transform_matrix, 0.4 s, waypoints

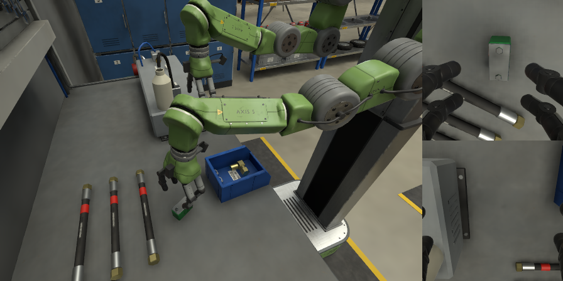R 548 -187 212, 0 0 -100, -4 100 0, 126, tips 18 -74 147, 18 74 147, -18 74 147, -18 -74 147. L 706 85 97, 16 -3 -99, -49 87 -10, 62, tips 18 39 146, 18 -39 147, -18 -39 146, -18 39 147. Camera 740 435 592, -26 -70 -67, -94 35 -1
right matrix: -0.999 -0.039 0.002 0.548 -0.039 0.999 -0.001 -0.187 -0.002 -0.001 -1.000 0.212; gripper: 0.126; thumb: 0.018 -0.074 0.147; index: 0.018 0.074 0.147; middle: -0.018 0.074 0.147; ring: -0.018 -0.074 0.147
left matrix: -0.860 -0.486 0.155 0.706 -0.496 0.868 -0.030 0.085 -0.120 -0.103 -0.987 0.097; gripper: 0.062; thumb: 0.018 0.039 0.146; index: 0.018 -0.039 0.147; middle: -0.018 -0.039 0.146; ring: -0.018 0.039 0.147

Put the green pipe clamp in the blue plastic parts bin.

right matrix: -0.999 -0.040 0.002 0.548 -0.040 0.999 -0.001 -0.187 -0.002 -0.002 -1.000 0.204
left matrix: -0.860 -0.486 0.155 0.706 -0.496 0.868 -0.030 0.085 -0.120 -0.103 -0.987 0.089; gripper: 0.061
